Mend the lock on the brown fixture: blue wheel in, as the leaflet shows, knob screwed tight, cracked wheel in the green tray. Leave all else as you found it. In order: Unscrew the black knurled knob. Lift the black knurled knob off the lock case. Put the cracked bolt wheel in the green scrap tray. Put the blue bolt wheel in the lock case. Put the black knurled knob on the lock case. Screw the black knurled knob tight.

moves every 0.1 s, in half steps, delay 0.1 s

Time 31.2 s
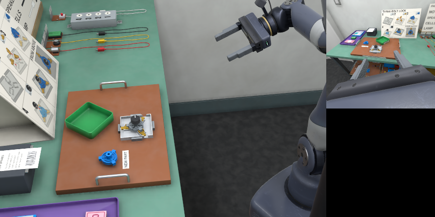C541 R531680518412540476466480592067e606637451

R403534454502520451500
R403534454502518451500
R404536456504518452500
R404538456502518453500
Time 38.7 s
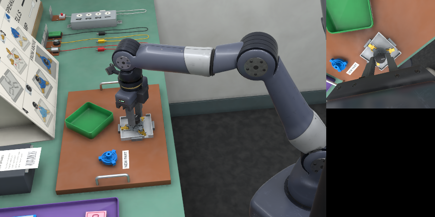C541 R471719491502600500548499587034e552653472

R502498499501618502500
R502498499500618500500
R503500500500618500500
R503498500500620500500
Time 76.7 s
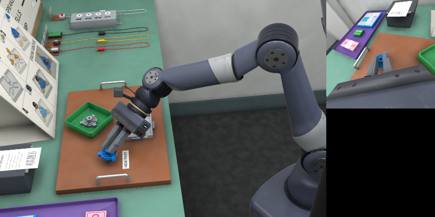C541 R453715458438557447435500576015e564646470

R535466565
R545476586
R550486595
R547494589
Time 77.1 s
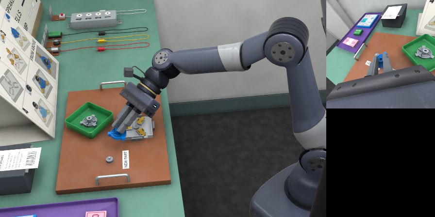C541 R462709475437557447435500576015e571644475

R541502575
R534506561
R521508540499498498500
R512510524
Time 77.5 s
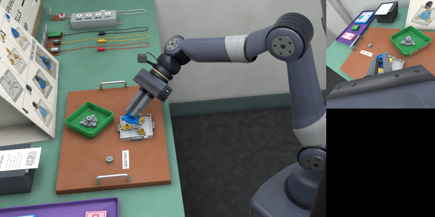C541 R469710489438557446435501576015e572644479

R506506510
hold
R503498500
hold
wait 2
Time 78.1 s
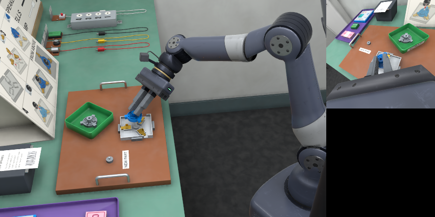C541 R470711490438557446435501576015e572644480

R503500500500502500500
R503504500
R503506500
R503508500
R503510500
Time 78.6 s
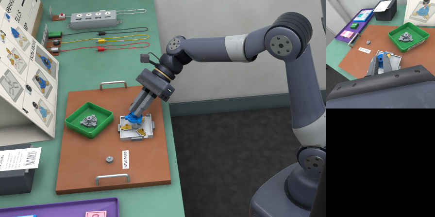C541 R470712490438557446435501576015e572644480

R502510499
R502510499
R503510500
R503510500
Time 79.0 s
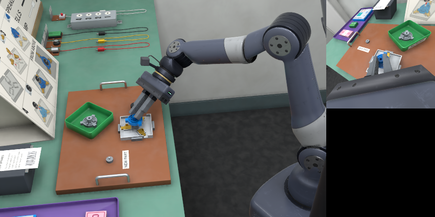C541 R470715490438557446435501576015e571645481

R503510500
R501510502
R501510502
R503510500
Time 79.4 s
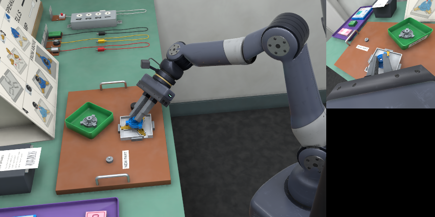C541 R470718490438557446435501576015e570645481

R502508499
R502508499
R503510500
R503508500
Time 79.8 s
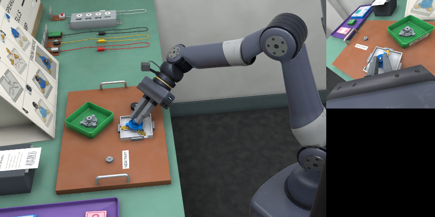C541 R470720490438557446435501576015e569646482

hold
hold
R501500502500500500510
hold
R502498499
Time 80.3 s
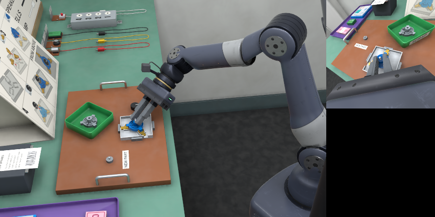C541 R470720490438556446435501576023e569646482

hold
hold
hold
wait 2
R501488502500500500511
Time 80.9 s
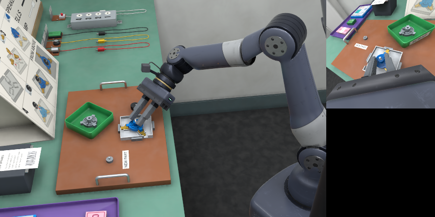C541 R470720490438557446435501576025e569646482

R501478502
R503468500
R501464502503498500512
R501470510514484498500
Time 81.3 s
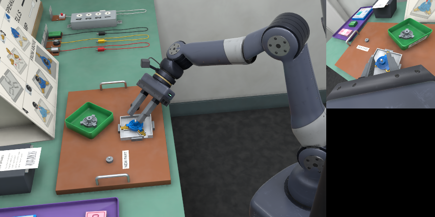C541 R470714490438557446435501576045e571645481

R501482520527466498500
R499492533539450496500
R497498542547440494500
R497504545552436493500
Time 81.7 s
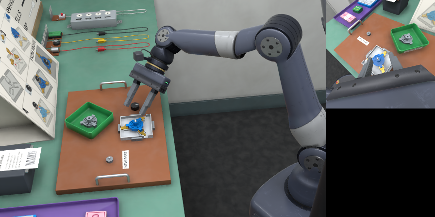C541 R470712495455571445416488553048e567647483

R499506545552434493500
R500508543552434493500
R498510544552436493500
R500514543550438494500
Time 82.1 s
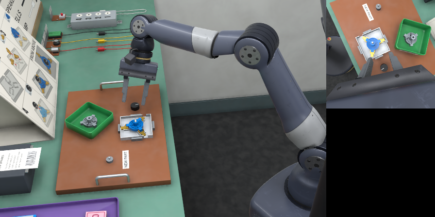C541 R469714506486593466402484494048e552657487

R500516540547440494500
R500516531543448495500
R500514521534458497500
R502512514524470498500
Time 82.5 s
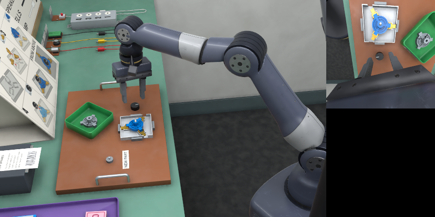C541 R469718513499600493412495454048e547659484

R502508506516482497500
R503504503507492499500
hold
R503498500500500500500
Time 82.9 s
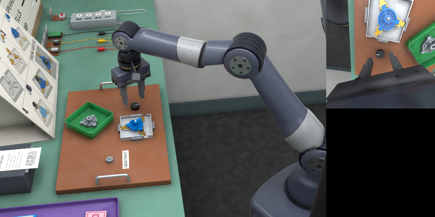C541 R469719515500600500416500446048e547659483

hold
R502500499
R504512499
R504526499
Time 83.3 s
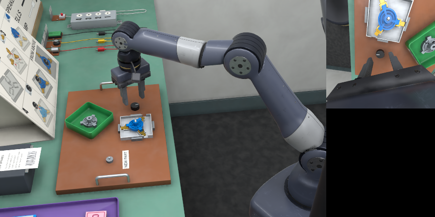C541 R469720514501600500416500446048e547659483

R504528499
R503522500
R503516500
R503512500
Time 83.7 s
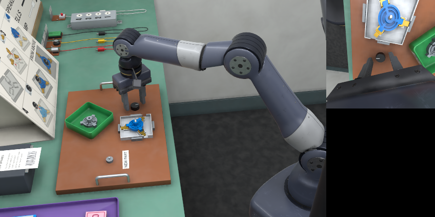C541 R469725514501600500416500446048e547659483

hold
hold
R503498500500500500468
hold
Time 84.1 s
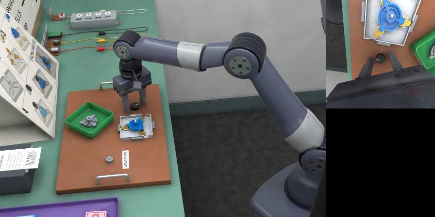C541 R469727514501600500416500446045e547659483

hold
hold
hold
hold
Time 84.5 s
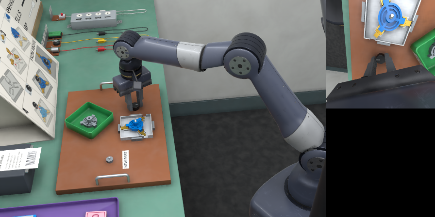C541 R469727514501600500416500446026e547659483

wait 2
R503492500
R503484500
R503474500
R503468497500496500500
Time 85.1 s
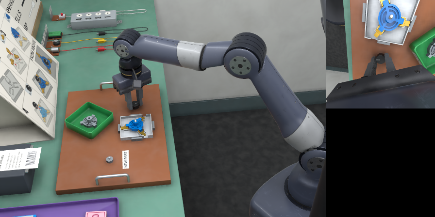C541 R469724514501600500416500446026e547659483

R504464489500472500500
R503462476500442500500
R508466457500416500500
R509472440500400500500
